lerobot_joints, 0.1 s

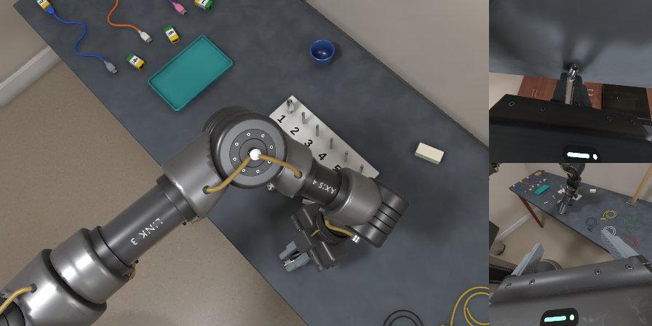R joints 82 34 -52 108 -65 20 -102, 498 -35 323, -4 86 -50, 100 8 5, 110. L joints 99 45 -136 79 -75 48 -38, 403 426 23, -56 -32 -76, 49 -87 1, 15. Torso joints 660. Camera 444 253 1038, -13 34 -93, 99 5 -12
{"right_j1.pos": 81.5, "right_j2.pos": 33.9, "right_j3.pos": -51.7, "right_j4.pos": 108.2, "right_j5.pos": -65.1, "right_j6.pos": 20.4, "right_j7.pos": -101.7, "right_grip.pos": 100, "left_j1.pos": 98.7, "left_j2.pos": 45.5, "left_j3.pos": -136.3, "left_j4.pos": 78.8, "left_j5.pos": -75.4, "left_j6.pos": 48.0, "left_j7.pos": -38.4, "left_grip.pos": 13, "t1.pos": 660.5}

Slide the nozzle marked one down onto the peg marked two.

{"right_j1.pos": 81.5, "right_j2.pos": 33.9, "right_j3.pos": -51.7, "right_j4.pos": 108.3, "right_j5.pos": -65.1, "right_j6.pos": 20.4, "right_j7.pos": -101.7, "right_grip.pos": 100, "left_j1.pos": 101.2, "left_j2.pos": 46.1, "left_j3.pos": -136.2, "left_j4.pos": 80.3, "left_j5.pos": -77.4, "left_j6.pos": 48.5, "left_j7.pos": -38.5, "left_grip.pos": 8, "t1.pos": 660.6}
